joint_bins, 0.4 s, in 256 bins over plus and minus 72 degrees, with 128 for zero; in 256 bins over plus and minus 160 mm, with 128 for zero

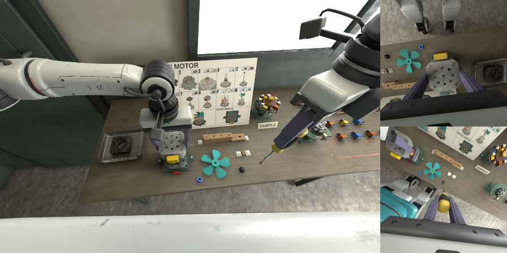R joints 106 61 -79 133 -67 103 -130, 302 -228 1083, 0 0 -100, 41 -91 0, 29. L joints 89 25 -95 112 -92 86 -87, 373 57 931, 0 0 -100, -9 100 0, 88. Torso joints 393. Base. Head -1 54. Camera 143 -1 1352, 59 -1 -81, -2 -100 0

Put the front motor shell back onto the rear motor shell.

128 128 128 128 128 128 128 0 125 128 126 127 124 126 128 151 128 128 128 128 128 128
